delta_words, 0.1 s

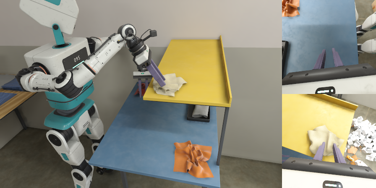R 57 423 790, 51 86 -3, -7 0 -100, 34. L -45 726 1165, -5 90 -43, -99 -1 11, 28. Base. Camera 841, -4 52 85, 100 9 0

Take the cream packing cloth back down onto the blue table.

R right 1 down 5 near 1 tipaway 0 L right 0 B500500500
